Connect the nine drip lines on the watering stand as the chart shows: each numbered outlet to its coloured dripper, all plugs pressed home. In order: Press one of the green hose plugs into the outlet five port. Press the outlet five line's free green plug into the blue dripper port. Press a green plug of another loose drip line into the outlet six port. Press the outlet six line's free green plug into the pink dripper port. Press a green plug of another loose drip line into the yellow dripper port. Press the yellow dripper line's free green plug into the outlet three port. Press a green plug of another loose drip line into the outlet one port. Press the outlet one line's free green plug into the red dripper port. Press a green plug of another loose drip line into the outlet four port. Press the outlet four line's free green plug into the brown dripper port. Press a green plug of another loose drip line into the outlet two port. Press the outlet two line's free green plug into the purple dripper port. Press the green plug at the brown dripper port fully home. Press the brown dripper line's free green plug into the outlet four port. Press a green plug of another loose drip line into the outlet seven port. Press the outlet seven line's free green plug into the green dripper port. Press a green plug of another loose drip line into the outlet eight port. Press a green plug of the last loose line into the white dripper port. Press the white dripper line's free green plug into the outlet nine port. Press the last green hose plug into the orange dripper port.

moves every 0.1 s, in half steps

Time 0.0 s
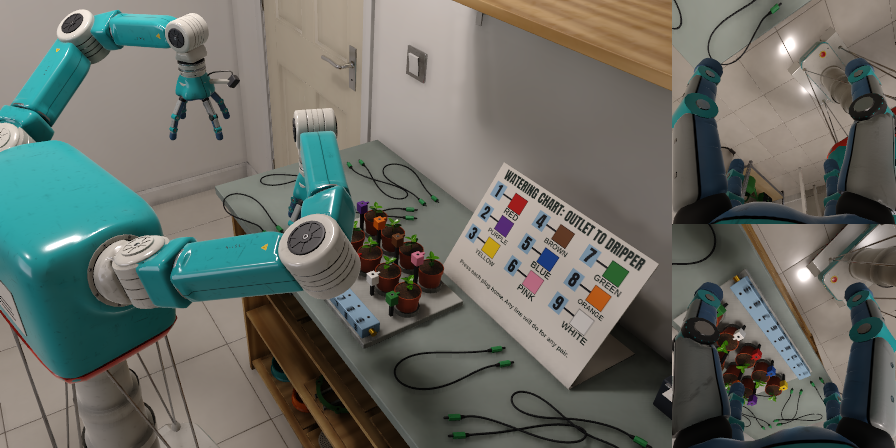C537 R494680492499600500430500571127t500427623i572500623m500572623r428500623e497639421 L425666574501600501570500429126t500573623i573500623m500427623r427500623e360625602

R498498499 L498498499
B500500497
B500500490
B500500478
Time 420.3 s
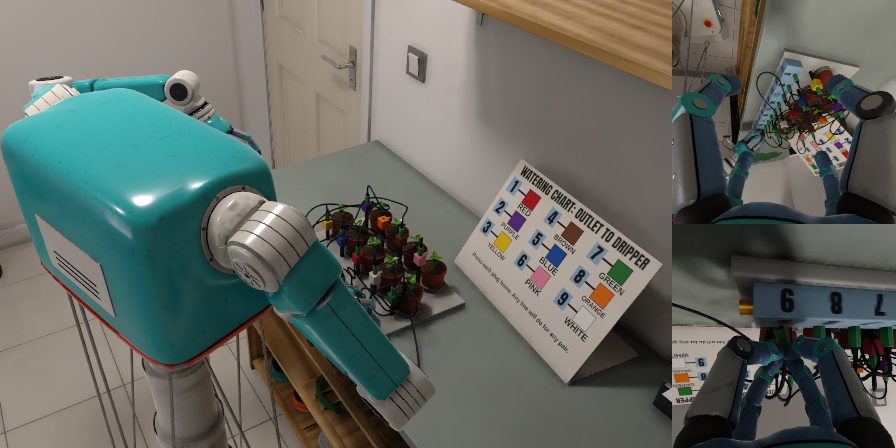C537 R518733492564558551489442581001t500494619i505500618m500508621r490500621e526694406 L444691572551585484502517599099t500556623i556500623m500444623r444500624e345650576

R500524497
R500520497r526500481
R500520497
hold
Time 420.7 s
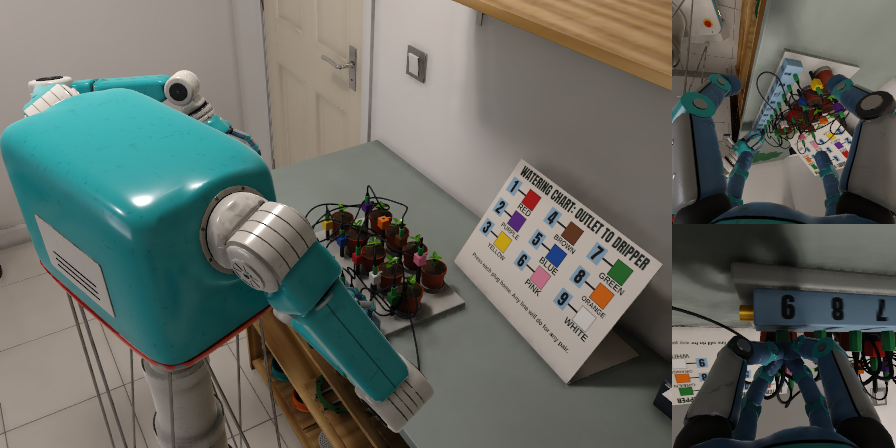C537 R518735492565557551489441580001t500494619i505500618m500508621r490500621e526694406 L444691572551585485502517599099t500556623i556500623m500444623r444500624e345651576

hold
R500512497
R501504498
R500498500
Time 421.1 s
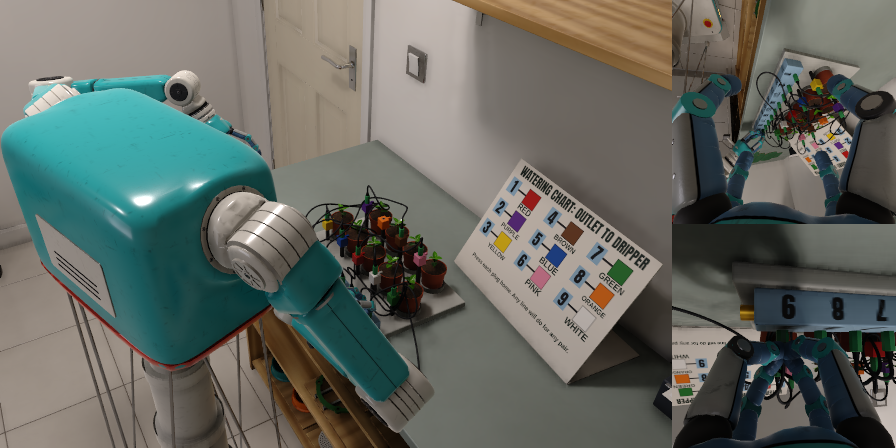C537 R518734492564558550489442581001t500494619i505500618m500508621r490500621e526694406 L444692572551585484502517599099t500556623i556500623m500444623r444500624e345651576

R500494500
hold
hold
hold
Rt500507496i487500492m500482487r519500488
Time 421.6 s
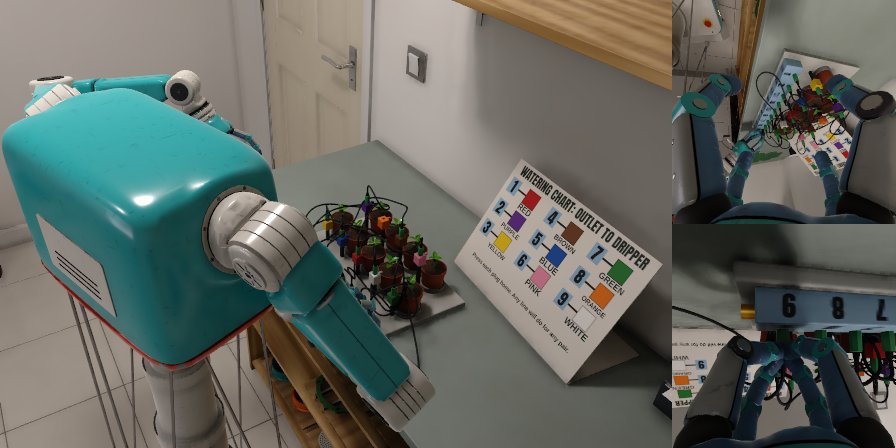C537 R518734492563559550490443581000t500494619i505500618m500508621r490500621e526694406 L444691572551585484502517599099t500556623i556500623m500444623r444500624e345651576

Rt500497501i500500501m500496497r505500497
Rt500490504i510500505m500506502r495500502
Ri511500505m500508502r493500502
Rm500509502r493500502
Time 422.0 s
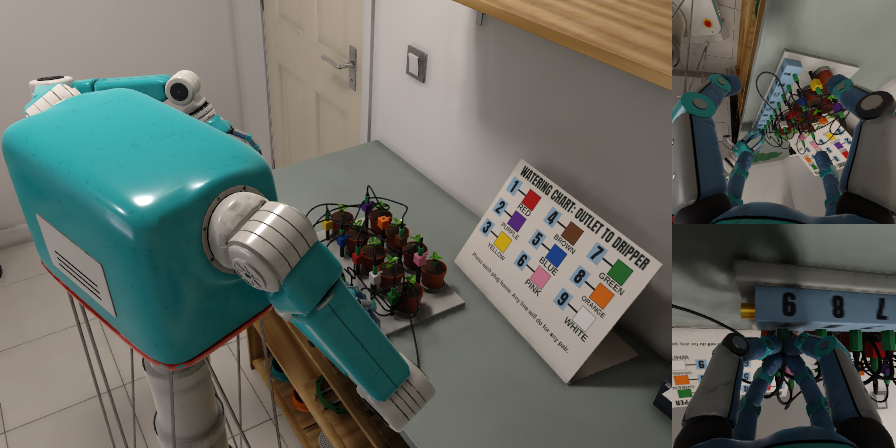C537 R518734492563559550490443581012t500487622i511500622m500512622r487500622e526694406 L444691572551585484502517599099t500556623i556500623m500444623r444500624e345650576

R498494496t500496501i506500501m500508501r492500501
R490478484i504500501m500503501r496500501
R482460465496498502500m500501500r499500500
R493452440481490505500e532472467
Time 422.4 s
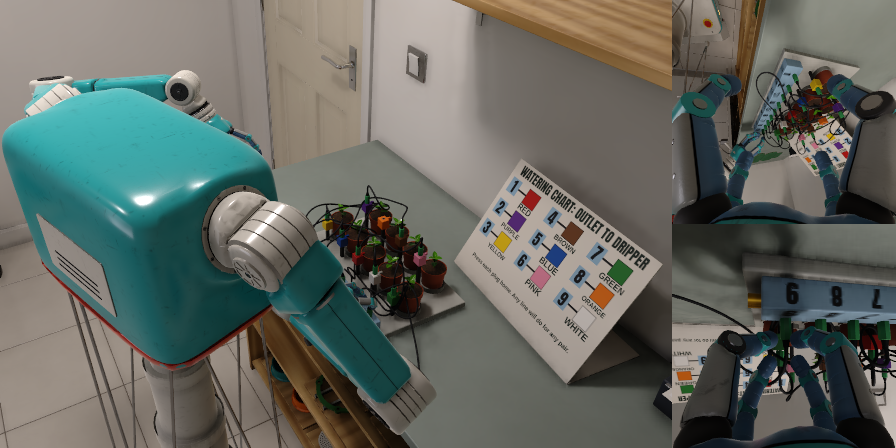C537 R516730488563560550489443582023t500483623i517500623m500518624r481500623e526693404 L444692572551585484502517599099t500556623i556500623m500444623r444500624e345651576

R513454422461480509500
R538470417445466517500
R555488418437456523500t500495500i504500500m500504500r496500500
R566502420436450527500t500491500i509500500m500509500r491500500
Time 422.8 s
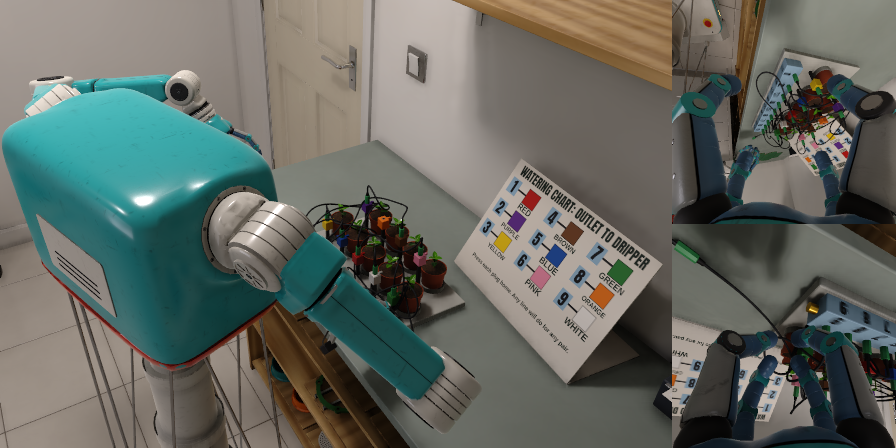C537 R523724471545582536474474593024t500482623i518500623m500518623r481500623e542676393 L444691572551585484502517599099t500556623i556500623m500444623r444500624e345651576

R574512423439446530500r492500500
R577522432445444535500
R575534440453446539500t500498500
R564546454465456533500
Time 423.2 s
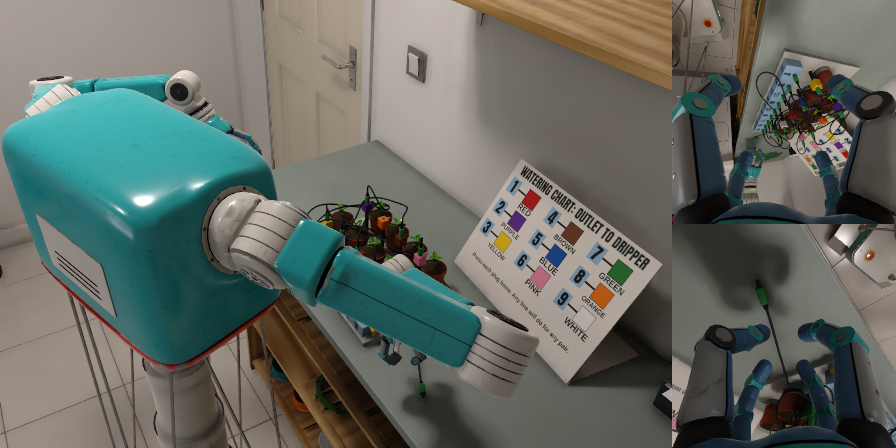C537 R538730455512599510440500580040t500474623i526500623m500526623r474500623e554649387 L444691572551585484502517599099t500556623i556500623m500444623r444500624e345651576

R547554469478470523500
R528556479489482514500
R513550487
R502530494
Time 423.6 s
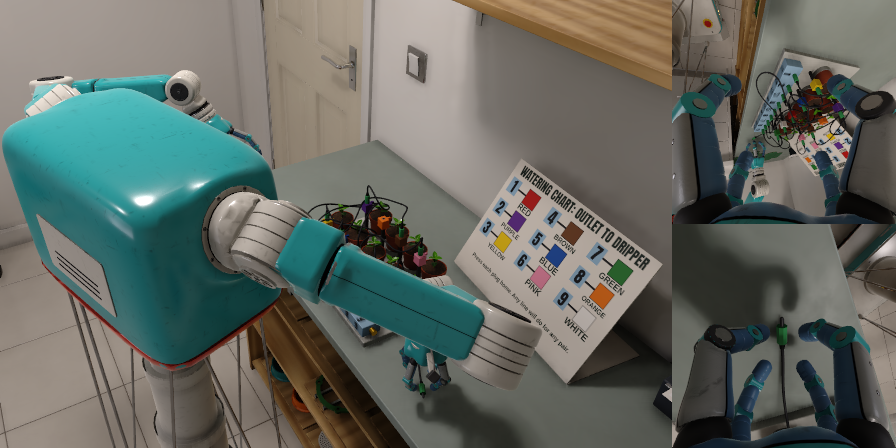C537 R545742451499600500429499570040t500474623i527500623m500527623r474500623e554650389 L444692572551585484502517599099t500556623i556500623m500444623r444500624e345651576

hold
hold
hold
R500500500t500505500i494500500m500495500r505500500
R500504500
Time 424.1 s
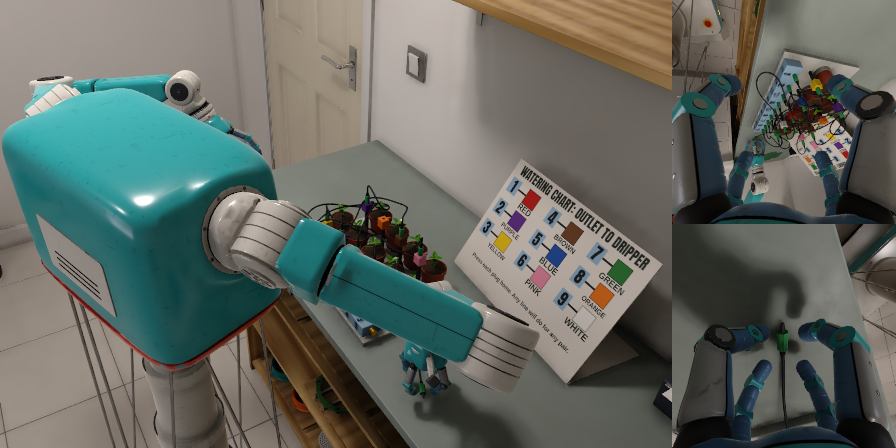C537 R545744450500600500429500570039t500474623i526500623m500526623r474500623e554651389 L444692572551585484502517599099t500556623i556500623m500444623r444500624e345651576

R501508498498500499500t500505500m500495500r505500500
R501510498t500503499i495500498m500495498r504500498
R500508500t500501500i498500500m500499500r501500500
R500508500t500504498i492500497m500493497r507500497
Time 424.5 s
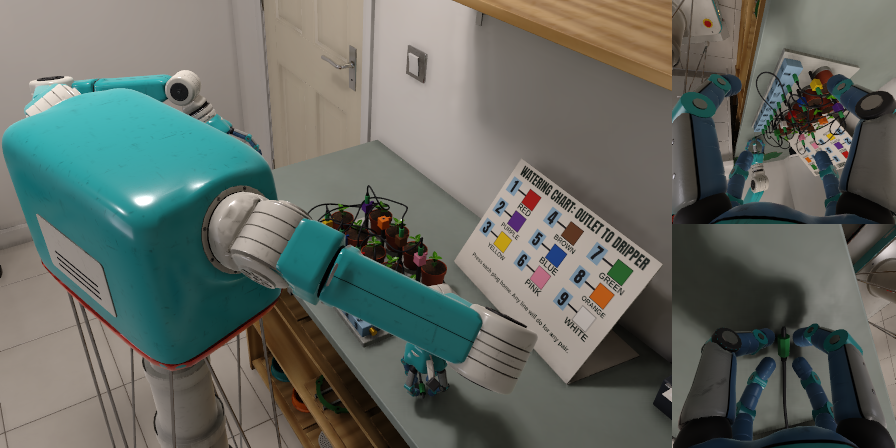C537 R545746450500600500429500570028t500479623i520500623m500521622r479500622e554653390 L444692572551585484502517599099t500556623i556500623m500444623r444500624e345651576

R501510498t500510496i484500493m500485494r515500494
R498510499t500499501i501500501m500501501r499500501
R498508499t500497502m500505502r495500502
R500498500i510500504m500507504r493500504
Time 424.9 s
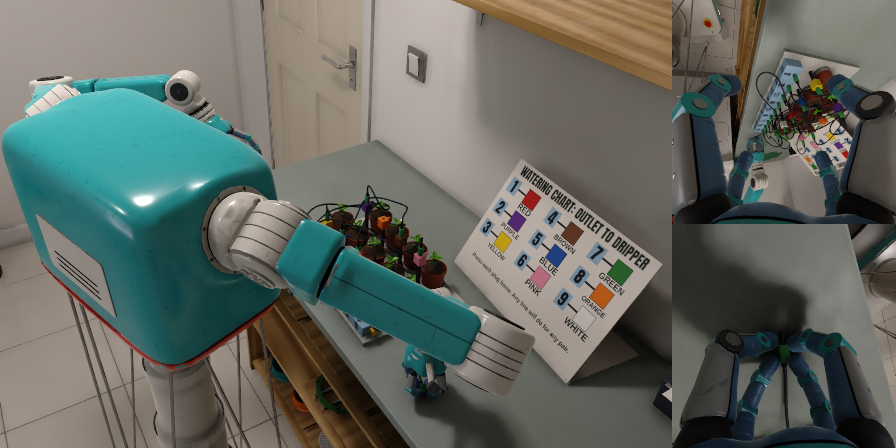C537 R545748450500600500429501570023t500482622i516500622m500517622r483500622e553654390 L444692572551585484502517599099t500556623i556500623m500444623r444500624e345651576

R500492500i505500502m500503502r497500502
Ri502500500
hold
Rm500500499r500500499
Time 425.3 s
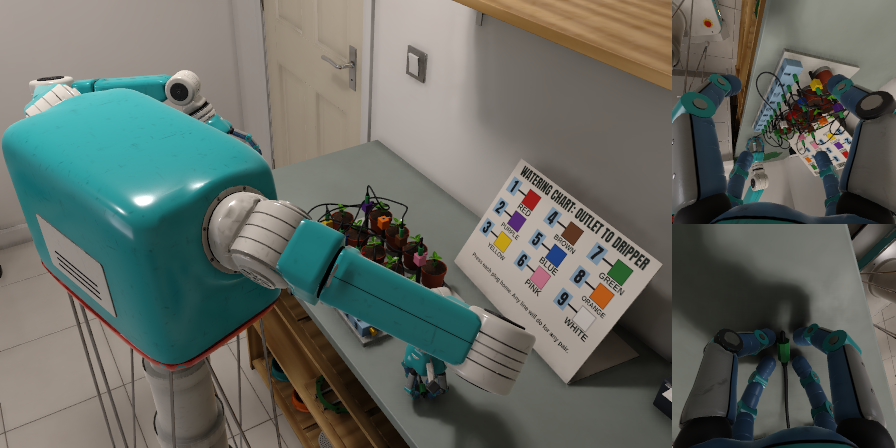C537 R545747450500600500429500570027t500480623i520500623m500520624r480500624e553654390 L444692572551585484502517599099t500556623i556500623m500444623r444500624e345651576

hold
Rt500501500i499500500m500498499r502500499
R498498496t500504499i494500498m500493498r507500498
R498498493t500505500i495500500m500496500r504500500
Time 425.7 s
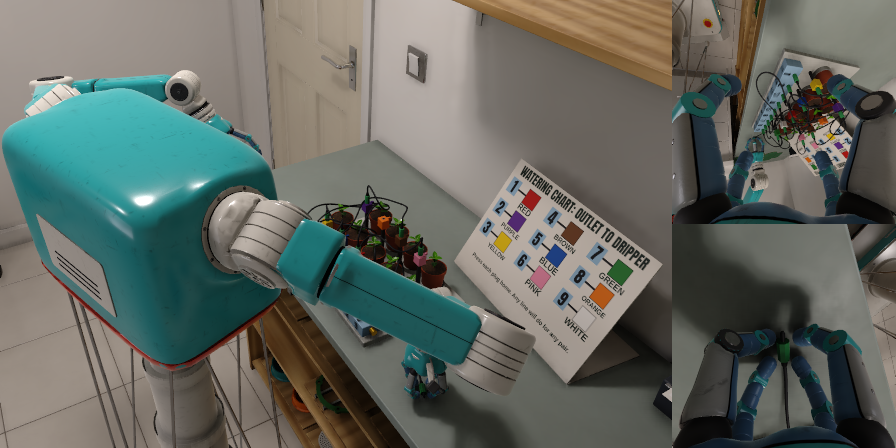C537 R545747450500600500429500570024t500481623i519500623m500519623r482500623e553654390 L444692572551585484502517599099t500556623i556500623m500444623r444500624e345651576

R499498494i495500500m500496500r504500500
Rt500504501i497500501m500497501r503500501
R500500500t500505500i496500500m500496500r504500500
Rt500505500i495500500m500496500r504500500
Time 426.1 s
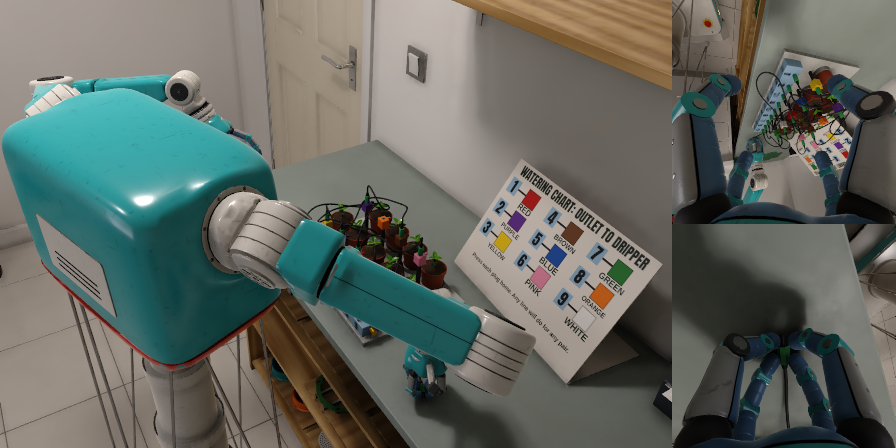C537 R545748450500600500429500570015t500487623i514500623m500515623r486500623e553654389 L444692572551585484502517599099t500556623i556500623m500444623r444500624e345651576

Ri495500500m500501500r499500500
Rt500500499i495500500
Rt500504498i496500498m500494498r505500498
Rt500506497i494500496m500491496r509500496
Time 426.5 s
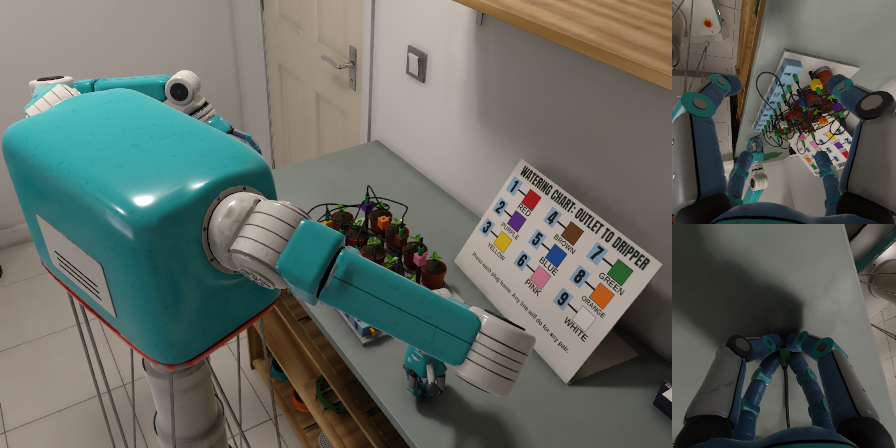C537 R545748450500600500429500570014t500488623i511500624m500515623r485500623e553654389 L444692572551585484502517599099t500556623i556500623m500444623r444500624e345651576

R500498500t500505498i496500497m500492497r508500497
R510498500503498500500i495500497r508500497
R523498503
R540498505m499493497
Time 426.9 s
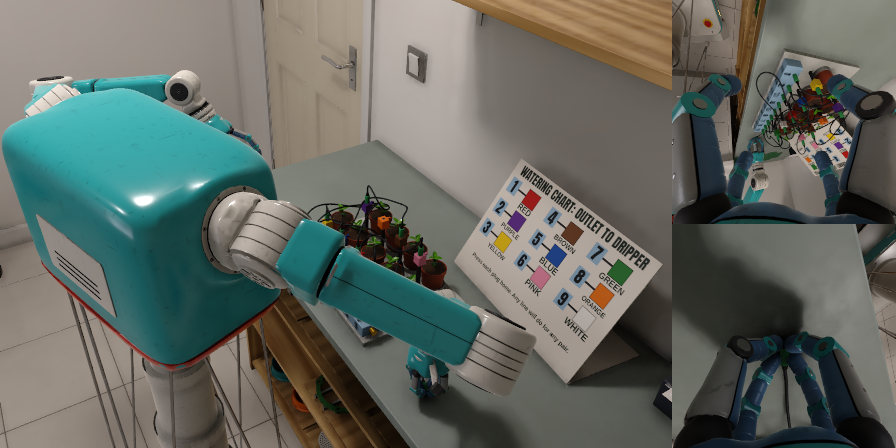C537 R547748450500600501428500570012t500489623i510500622m500514623r486500623e553653389 L444692572551585484502517599099t500556623i556500623m500444623r444500624e345651576

R552498506500498500500t500504498i496500498m499493497r507500497
R555498509500490500500
R553498508500478500500
R550498505498468499500
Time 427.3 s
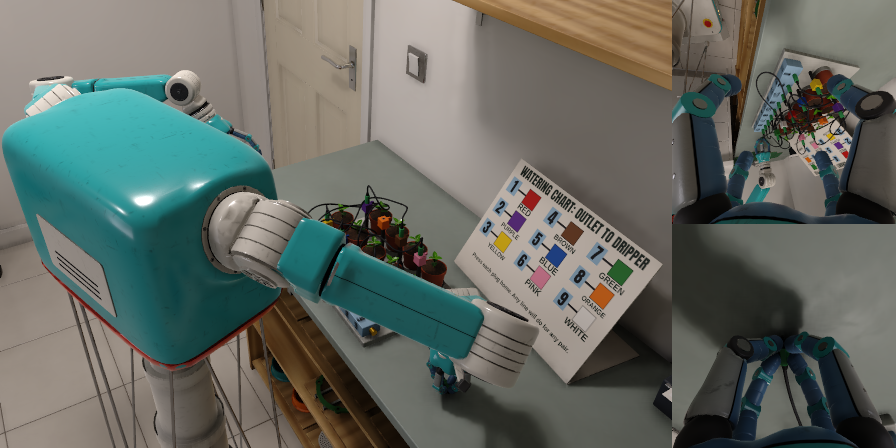C537 R558748452500600501423499564012t500489623i510500622m500514623r486500623e555652392 L444692572551585484502517599099t500556623i556500623m500444623r444500624e345651576

R552498506500464497500m499493496
R550498508500462500500m499493496
R550498508500462500500i497501498m498493496
R549498507500462500500i497501498m498493496r507501496
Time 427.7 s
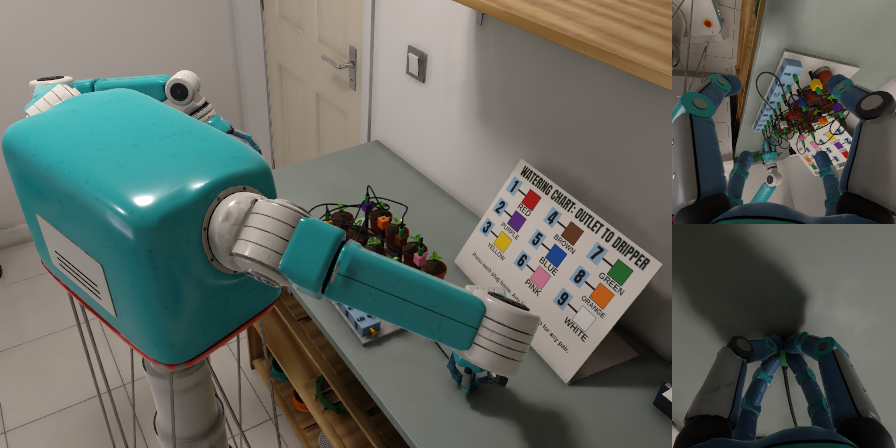C537 R569748453499600501409499540011t500489623i510500622m500514623r486500623e556651396 L444692572551585484502517599099t500556623i556500623m500444623r444500624e345651576

R550498505500462497500i497501499m498493497
R549498507500462497500i498501499m498493497r508501496
R549498507500462500500i498501499m498493497r508501497
R545498506500464500500i497501499m498492497r508501497
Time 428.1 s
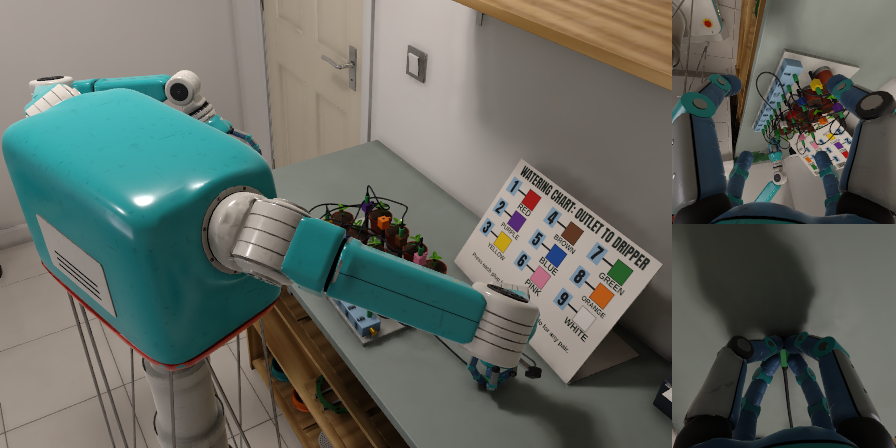C537 R580748455499600500401499513011t500490623i510500622m500514623r486500623e557652400 L444692572551585484502517599099t500556623i556500623m500444623r444500624e345651576

R539498503501470498500i498501499m498492497r508501497
R532498503500476497500i498501499m498492497r508501496
R522498502498484499500i498501499m498492496r508501496
R512498502500490500500i498501499m498492496r508501496
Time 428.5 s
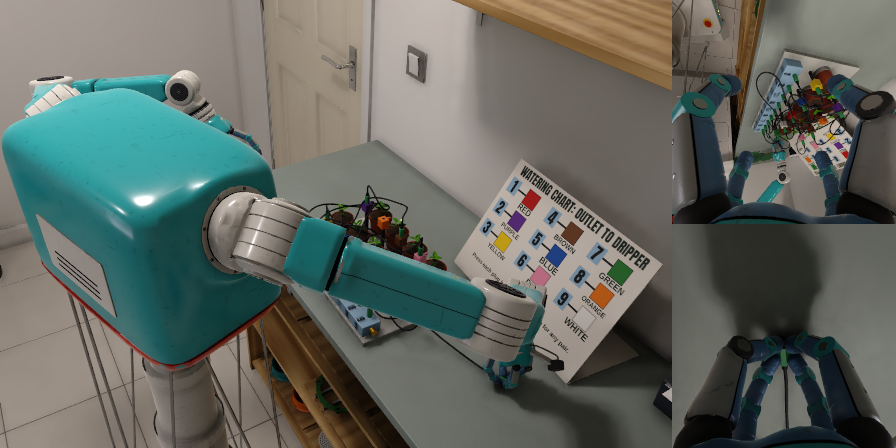C537 R587748456499600500400500495011t500490623i510500622m500514623r487500623e557653404 L444692572551585484502517599099t500556623i556500623m500444623r444500624e345651576

Rt499502499i498501499m498492496r508501496
Ri498501499m498492496r508501496
Ri498501499m498492496r508501496
Ri499501499m498494497r506501497
R498498499498502499500t500501500i499500500m499498499r502500499
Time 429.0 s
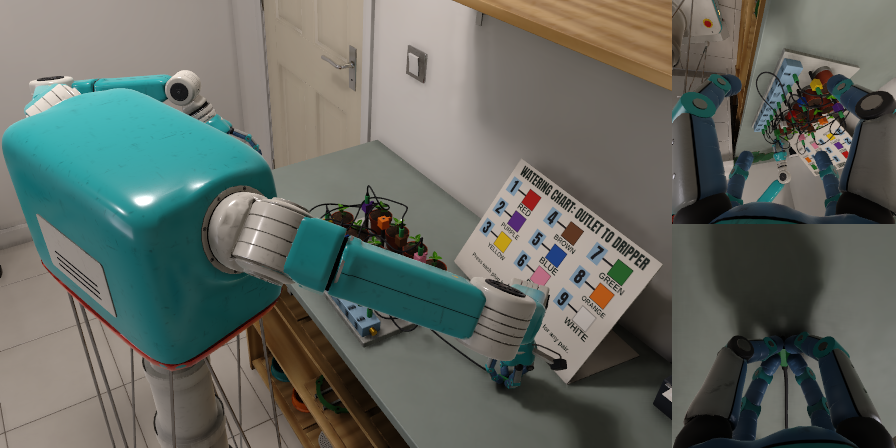C537 R587748456499600501400499493011t500490623i510500622m500514623r487500623e557653404 L444692572551585484502517599099t500556623i556500623m500444623r444500624e345651576

R498496499t500499500i501500500m500501500r499500500
R498488499t500498500i502500500m500502500r498500500
R498482499498500499500t500500499i501500500m500501500r499500500
R500478500495500493500t500497500i503500500m500502500r498500500
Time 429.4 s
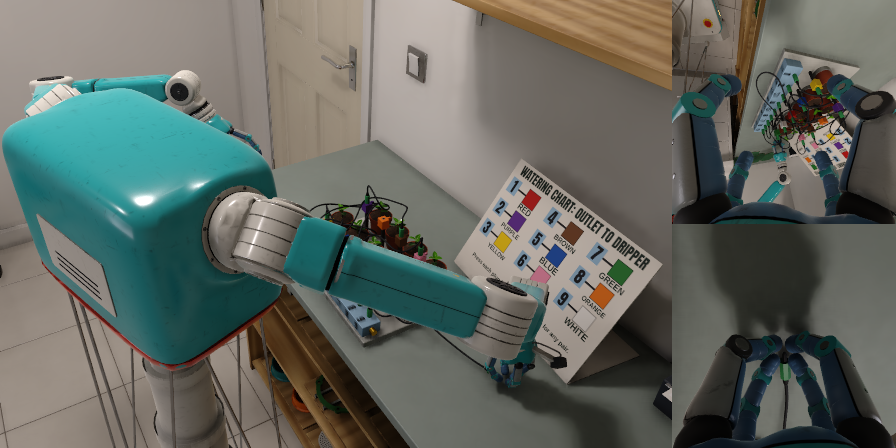C537 R587746456500600500400500494014t500488623i511500622m500515623r485500623e557652403 L444692572551585484502517599099t500556623i556500623m500444623r444500624e345651576

R496476502487500487500t500489500i511500501m500509500r491500500
R493478502476500475500t500485501i515500501m500512500r488500500
R491484505467500462500m500510500r490500500
R489490507460500457500
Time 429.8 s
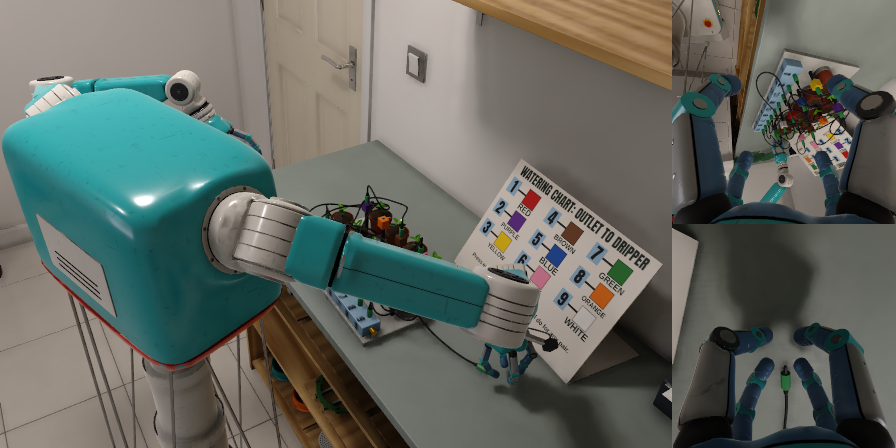C537 R587742456518597484402517492036t500475623i523500623m500524623r476500623e559649407 L444692572551585484502517599099t500556623i556500623m500444623r444500624e345651576

R491492508460502457500
R492494506465502461500
R492496506470500465500e490524562
R492498504476500472500e491518555
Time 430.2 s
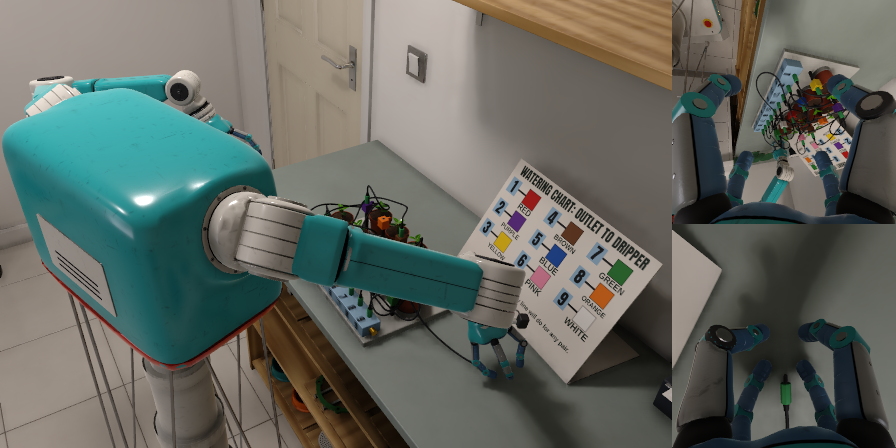C537 R586741457545580460411543485040t500473623i526500623m500527623r473500623e557654420 L444692572551585484502517599099t500556623i556500623m500444623r444500624e345651576

R493498505483500480500e491514542
R496500502490500490500e493512521
hold
hold
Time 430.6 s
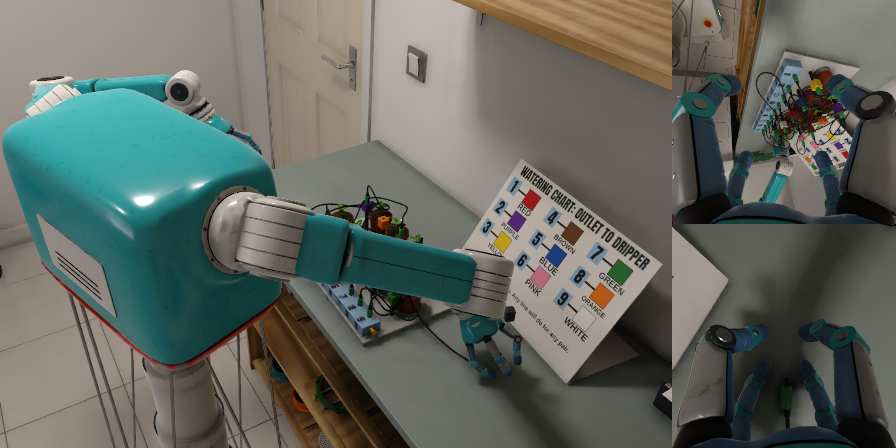C537 R586740458552572454415550481040t500473623i526500623m500527623r473500623e556656425 L444692572551585484502517599099t500556623i556500623m500444623r444500624e345651576

R498496499500500500500
R497498500
R492498504
R484498510
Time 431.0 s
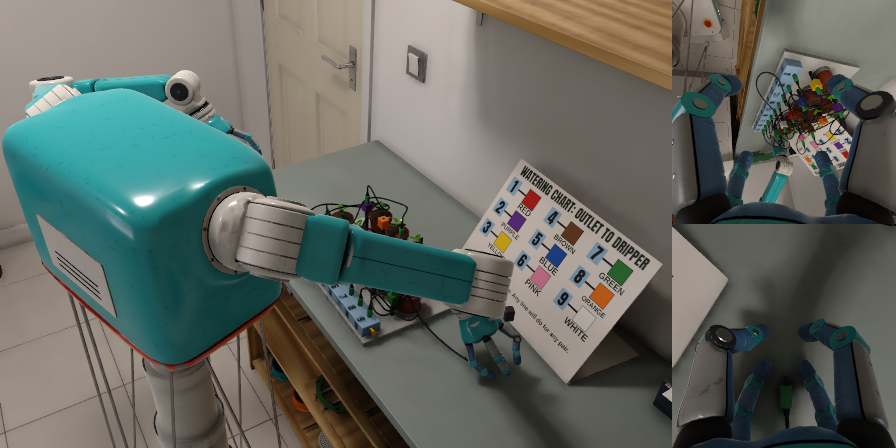C537 R585740458552572454415550481040t500473623i526500623m500527623r473500623e556656426 L444692572551585484502517599099t500556623i556500623m500444623r444500624e345651576

R475498521500498500500
R469498529
R468498526
R472498521
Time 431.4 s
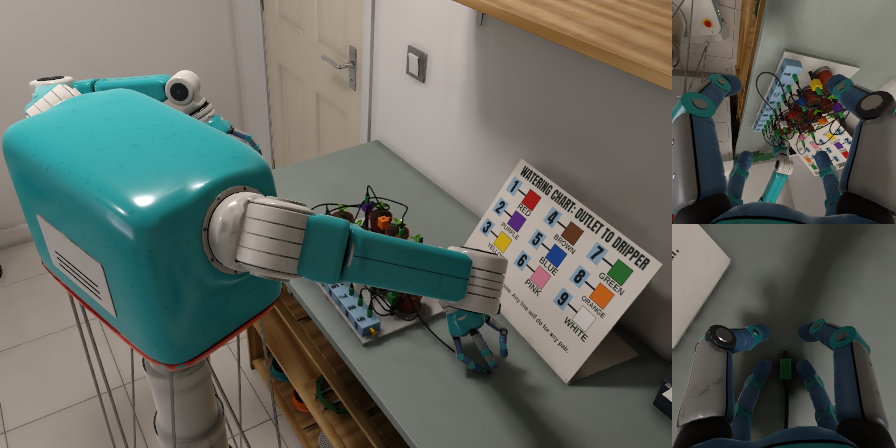C537 R579741464553572454416550480040t500473623i526500623m500527623r473500623e555658430 L444692572551585484502517599099t500556623i556500623m500444623r444500624e345651576

R479498516499498502500
R484498513
R492498506
hold
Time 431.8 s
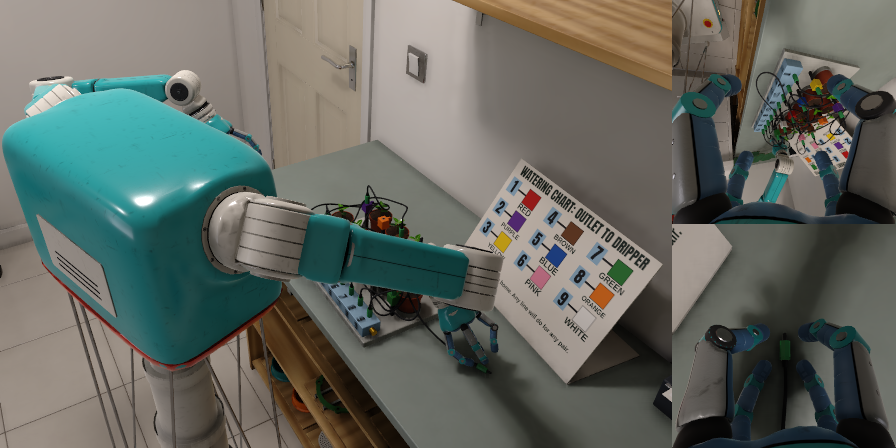C537 R576741466553572454415549479040t500473623i526500623m500527623r473500623e554659432 L444692572551585484502517599099t500556623i556500623m500444623r444500624e345651576

hold
hold
R497502497t500506500i495500500m500495500r505500500
R497508497503498500500
R497518497t500506500i495500500m500495500r505500500
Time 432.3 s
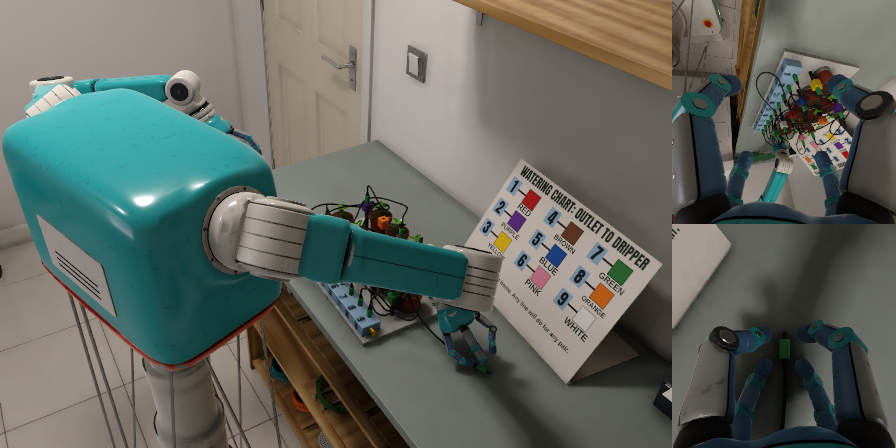C537 R576742466553572455416549479034t500477624i524500623m500524623r476500623e554659432 L444692572551585484502517599099t500556623i556500623m500444623r444500624e345651576

R498524499t500502499i498500499m500498499r502500499
R498522499t500505498i493500498m500493498r507500498
R500514500t500501500i497500500m500497500r503500500
R500506500t500503499i496500499m500496499r504500499
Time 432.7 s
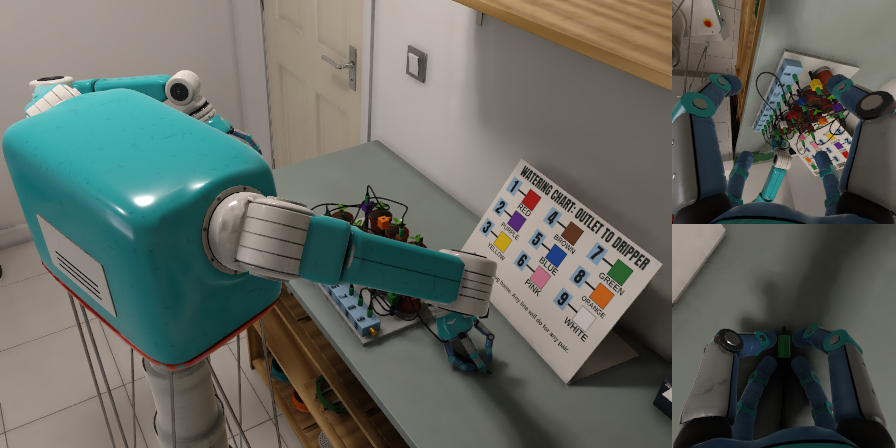C537 R576746466553572456416549479023t500482622i518500622m500518622r481500622e552662433 L444692572551585484502517599099t500556623i556500623m500444623r444500624e345651576

Rt500504499i496500498m500496498r504500498
Rt500499500i501500500m500502501r498500501
Rt500498501i502500501m500503502
R498498499i503500502m500503502r497500502
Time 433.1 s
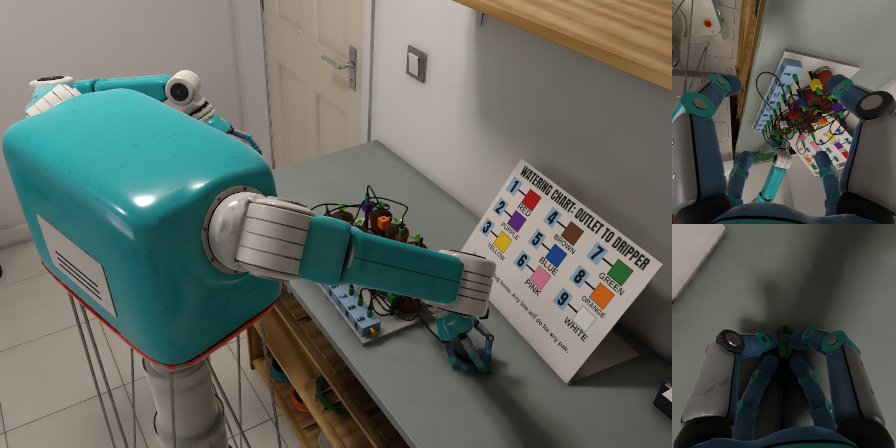C537 R576747466553572456416549479021t500482622i518500622m500517622r483500622e552662433 L444692572551585484502517599099t500556623i556500623m500444623r444500624e345651576

R498504499m500503502
R498510499m500503502
R498498499m500504502r497500502
R500496497m500506502r495500502
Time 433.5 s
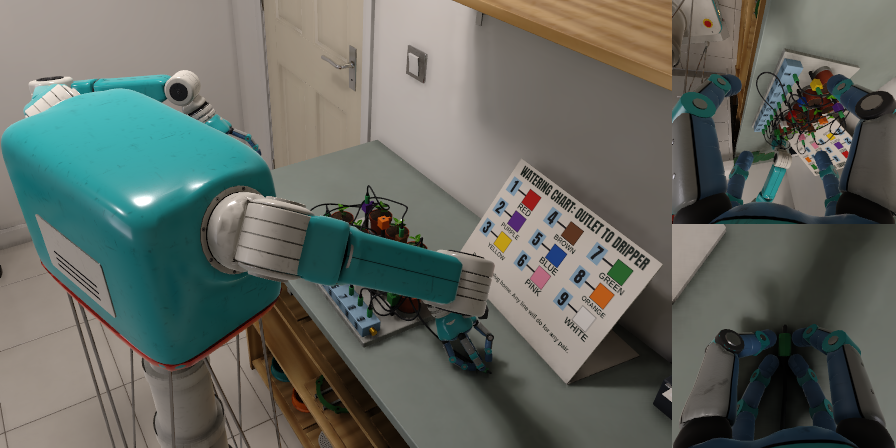C537 R575747466553572456416550479022t500481623i519500623m500516622r483500622e552663433 L444692572551585484502517599099t500556623i556500623m500444623r444500624e345651576

Rm500506502r495500502
Rm500506502
Rr496500501
hold
R498500499r496500501
R498502499m500506502
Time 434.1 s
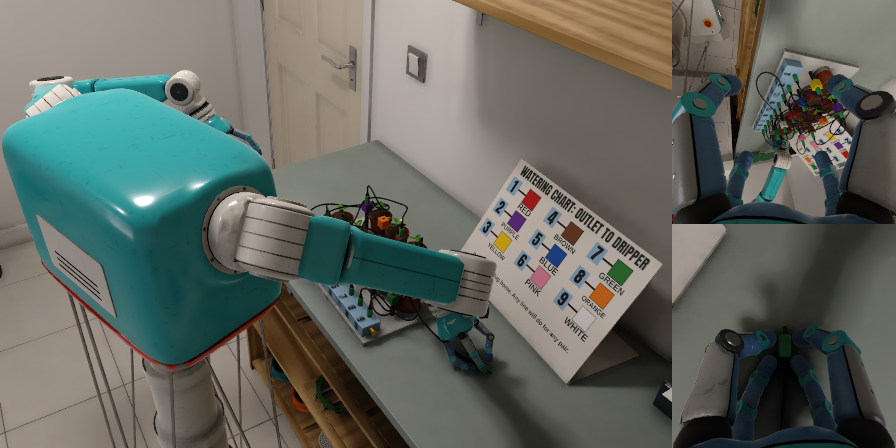C537 R576746466553572456416549479024t500481623i519500623m500518623r481500623e552662433 L444692572551585484502517599099t500556623i556500623m500444623r444500624e345651576

R498504499497500500500t500501500i498500499m500500501r501500500
R498506499t500508497i488500495m500490496r511500496
R497508497t500513493i480500490m500481490r519500490
R500508497t500519489i474500483m500474483r526500483
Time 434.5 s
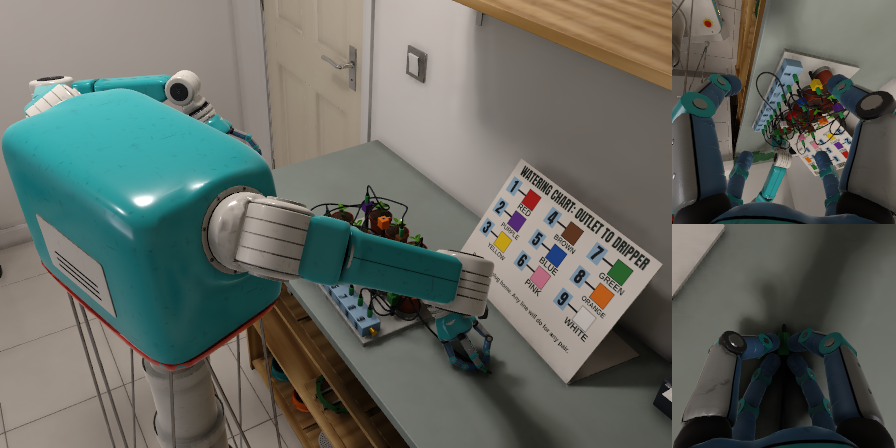C537 R575748466553572455416549478010t500488620i510500619m500511620r489500620e551663433 L444692572551585484502517599099t500556623i556500623m500444623r444500624e345651576

Rt500512494i483500490m500481489r518500489
R498502499t500510494i484500489m500479485r522500485
Rt500508495i484500490m500479486
Rt500505497i489500494m500484490r517500490
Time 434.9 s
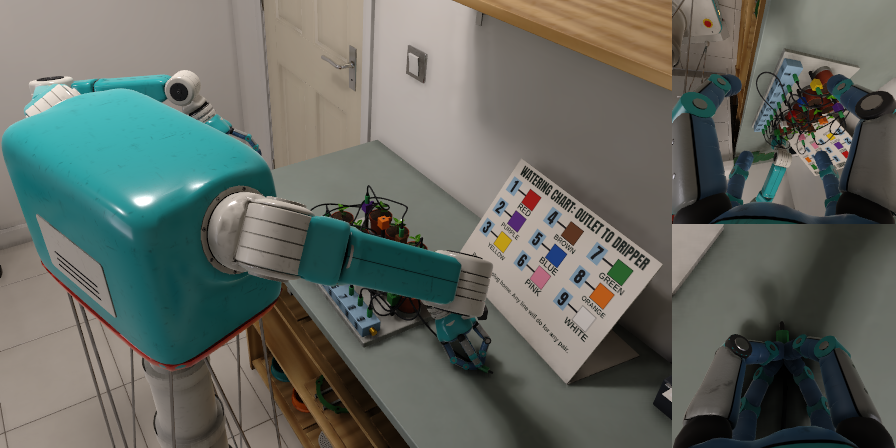C537 R575748466553571455416549478002t500494617i506500617m500509620r490500620e551663434 L444692572551585484502517599099t500556623i556500623m500444623r444500624e345651576

Rt500501500i494500498m500490494r511500494
R501500498t500497502i500500501m500496498r505500498
R501496498t500496503i502500503m500498500r503500500
R500486497t500498501i501500501m500497499r504500499
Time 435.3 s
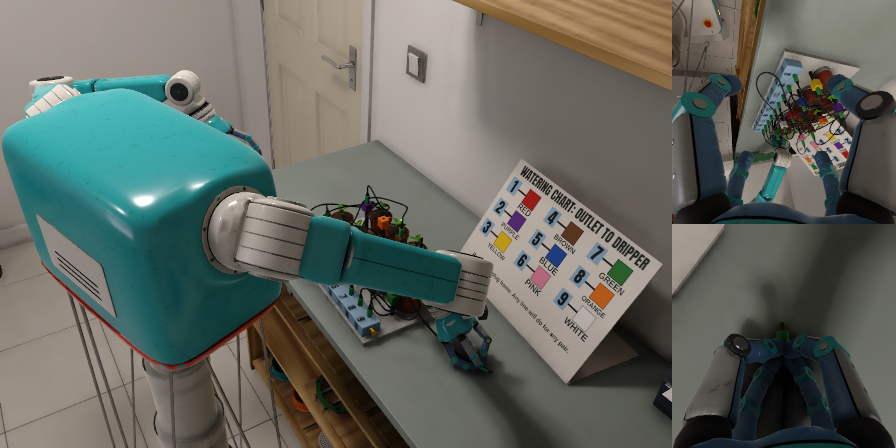C537 R575748466553572455416549478006t500491620i507500619m500510620r489500621e551663434 L444692572551585484502517599099t500556623i556500623m500444623r444500624e345651576

R500474497t500501500i498500500m500494498r507500498
R498464499t500503499i496500498m500492496r509500496
R500466500t500504498i495500497m500491495r510500495
R500480500t500505498i494500497m500489495r511500494
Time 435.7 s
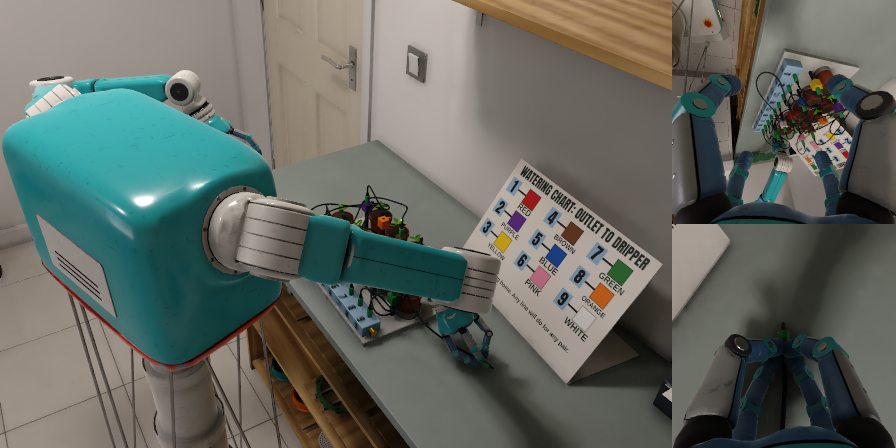C537 R576742466553572455416549478006t500492620i506500619m500510621r489500622e553660432 L444692572551585484502517599099t500556623i556500623m500444623r444500624e345651576

Rt500505498i493500496m500488494r513500493
Rt500505498i492500496m500487493r514500493
Rt500506497i491500495m500486492r515500492
Rt500507496i489500494m500484490r516500490
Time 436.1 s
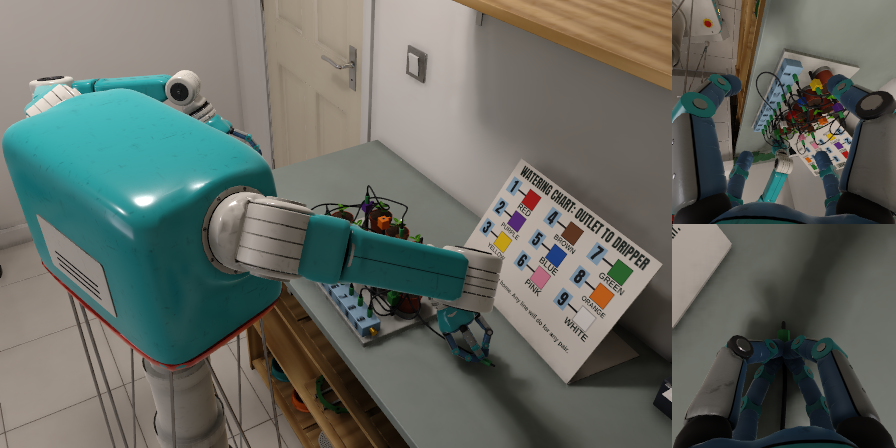C537 R576741466553572455416549478004t500493620i505500619m500509621r490500621e554659432 L444692572551585484502517599099t500556623i556500623m500444623r444500624e345651576

Rt500508495i488500493m500483489r517500489
Rt500509495i487500492m500481488r518500488
Rt500510494i486500491m500480487r520500487
Rt500510493i485500489m500479486r521500486
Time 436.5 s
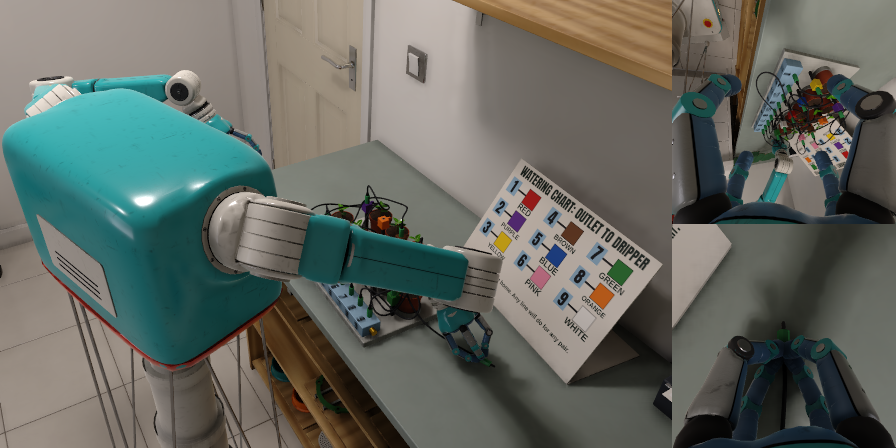C537 R576741466553572455416549478003t500493620i505500619m500509621r490500621e554659432 L444692572551585484502517599099t500556623i556500623m500444623r444500624e345651576

Rt500511493i484500489m500478485r522500485
Rt500512492i483500488m500477484r523500484
Ri482500487m500476483r524500483
Rt500513491i481500486m500475482r525500482
Rt500514491i480500485m500474481r526500481
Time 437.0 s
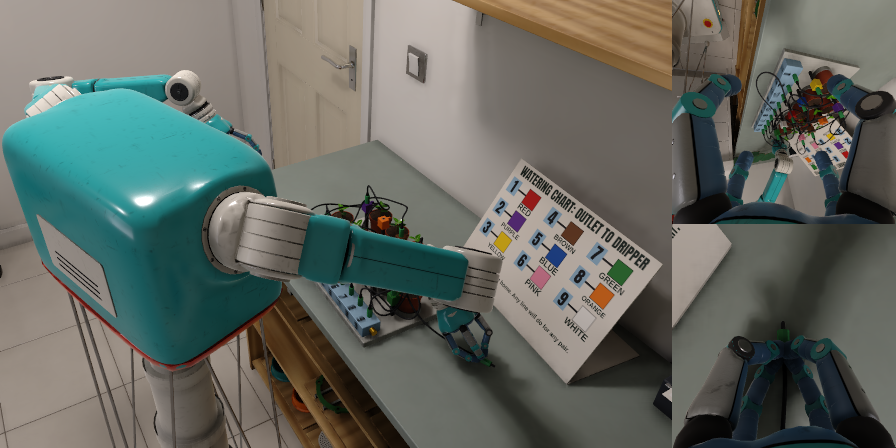C537 R575741466553572455416549478002t500494620i505500619m500509622r491500622e554660432 L444692572551585484502517599099t500556623i556500623m500444623r444500624e345651576

Rt500515490i479500484m500473479r527500479
hold
R500494500
R502480501
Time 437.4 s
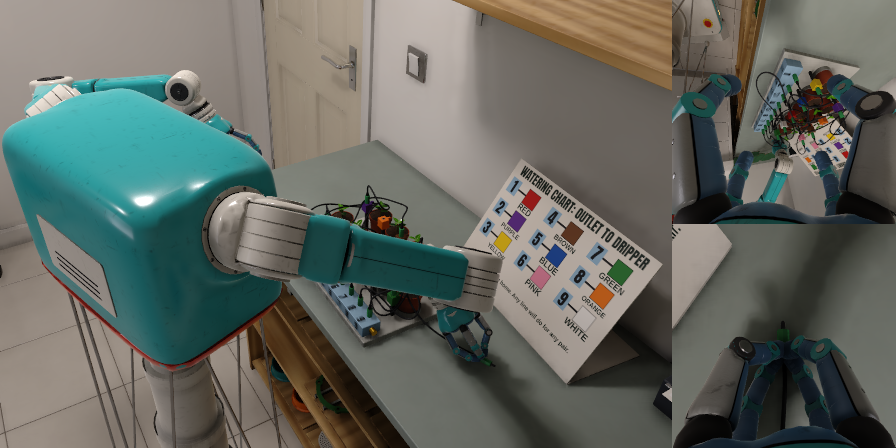C537 R576741466553572455416549478001t500494620i505500619m500509622r491500622e554659432 L444692572551585484502517599099t500556623i556500623m500444623r444500624e345651576

R503460503501500498500
R510432510507502498500
R517412520514506496500
R522406526519508493500
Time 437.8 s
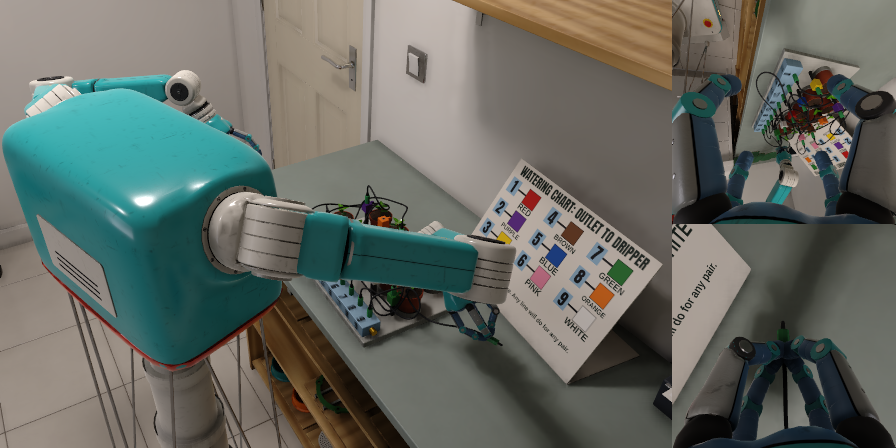C537 R578726470554573459416552484001t500494620i505500619m500509622r491500622e557652429 L444692572551585484502517599099t500556623i556500623m500444623r444500624e345651576

R524408530523510491500
R526412534529512490500
R526412537536516488500
R514414540549520488500
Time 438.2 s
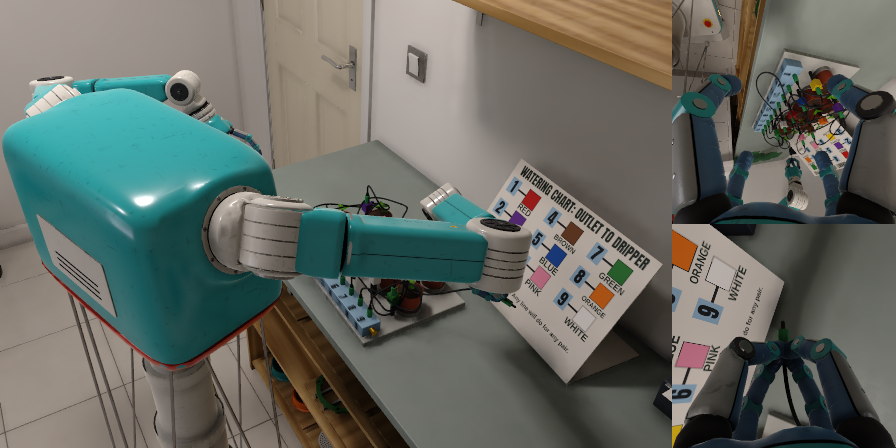C537 R584708478556578471420560506001t500494620i505500619m500509622r491500622e560642425 L444692572551585484502517599099t500556623i556500623m500444623r444500624e345651576

R496418543556524489500
R473422545548522493500
R458426548535516495500
R451428547524512496500
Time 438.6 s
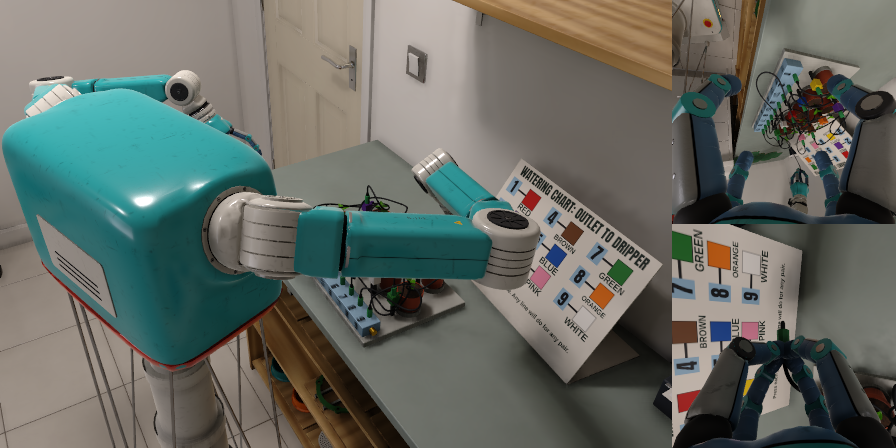C537 R578692488557581489426557536001t500494620i505500619m500509622r491500622e561637423 L444692572551585484502517599099t500556623i556500623m500444623r444500624e345651576

R449430546518510500500
R449430549516508500500e497472544
R449434546511506499500e496450549
R454440540508504499500e494440545
